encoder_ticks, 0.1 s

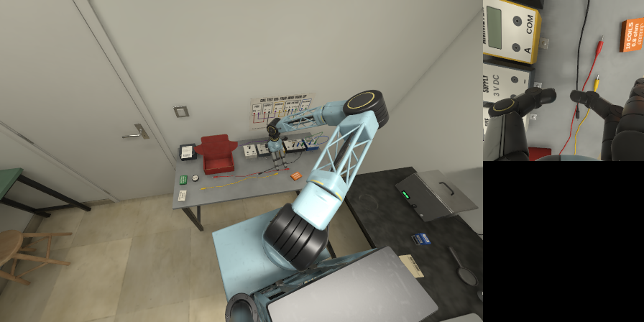R joints 61 71 50 104 101 -54 32, 626 -290 91, -7 -9 -99, -100 0 7, 22, tips 0 -24 158, 30 125 157, 0 21 161, -30 124 157. Torso joints 683. Camera 9 179 1025, 56 -20 -80, -34 -94 0
2746,2850,2622,3227,3200,1428,2407,22,0,-24,158,30,125,157,0,21,161,-30,124,157,683

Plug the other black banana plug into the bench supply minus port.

2798,2887,2667,3232,3285,1428,2301,23,0,-24,158,30,125,157,0,22,161,-30,124,158,683
